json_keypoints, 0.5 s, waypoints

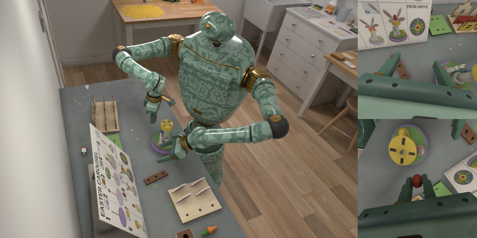R 455 -75 180, 0 0 -100, 90 44 0, 23. L 555 57 126, 38 -66 -65, -87 -50 0, 78. Base. Camera 1162 489 1023, -63 -38 -68, -59 80 10
{"right": {"points": [454.6, -75.1, 299.8, 435.5, -85.0, 179.7, 474.5, -66.0, 179.8]}, "left": {"points": [510.3, 137.0, 203.5, 513.0, 33.2, 126.1, 597.9, 81.6, 125.8]}, "base": [0.0, 0.0, 0.000]}

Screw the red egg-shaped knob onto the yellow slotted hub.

{"right": {"points": [414.1, -27.3, 336.8, 399.8, -37.4, 216.9, 427.6, -17.6, 216.8]}, "left": {"points": [510.6, 137.1, 203.9, 513.0, 33.2, 126.5, 597.8, 81.8, 125.6]}, "base": [0.2, 0.2, -0.001]}
